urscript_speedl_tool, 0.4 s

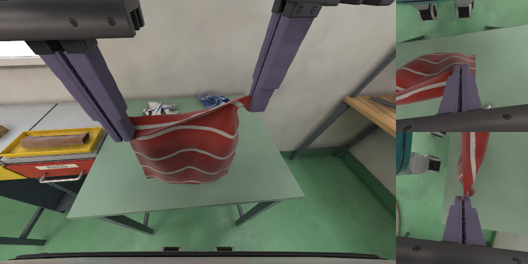R 96 127 180, 0 100 0, -9 0 100, 2. L -112 144 132, 1 100 0, -100 1 -9, 2. Base. Head 0 48. Camera 1313, 0 74 67, 100 0 0

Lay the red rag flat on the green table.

speedl(in_tool([-0.001, 0.066, 0.118, 0.00, 0.00, 0.00]), a=5) # right
rq_move(255) # right
speedl(in_tool([-0.067, 0.001, 0.116, 0.00, 0.00, 0.00]), a=5) # left
rq_move(255) # left
set_base([0.000, 0.000, 0.000])
set_head([0.00, 0.00])
